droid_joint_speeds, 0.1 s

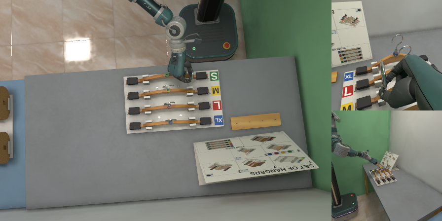R joints 51 78 -79 125 17 -45 122, 502 -235 961, 33 47 -82, 84 -55 2, 2, tips 15 34 124, 16 56 125, 7 45 63, -10 42 56, -22 42 51. Torso joints 767. Base. Camera 782 -352 2119, -13 1 -99, 9 100 -1

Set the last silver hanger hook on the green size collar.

[-0.24, 0.55, -0.04, -0.09, -0.22, 0.65, 0.19, 1.00, 0.000, 0.000, 0.000, 0.000, 0.000, 0.000, 0.000, 0.000, 0.000, 0.000, 0.000, 0.000, 0.000, 0.000, 0.000, 0.000, 0.000, 0.000, 0.00]
